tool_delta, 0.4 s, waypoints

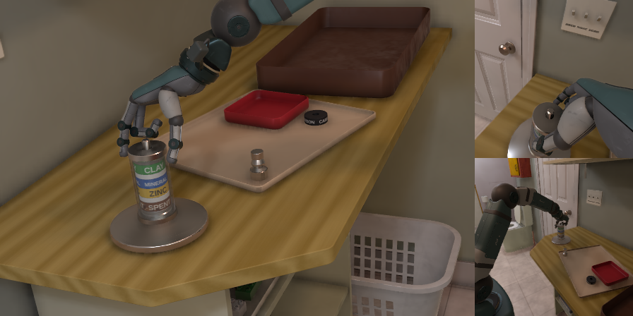R -178 433 988, -22 88 -43, -89 0 46, 48, tips 16 4 124, 15 90 125, 6 44 74. Base. Camera 565, -4 42 91, 100 10 0

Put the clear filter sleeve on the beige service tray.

R499500501500498500492t500505500i500494500m500500500 B500500500
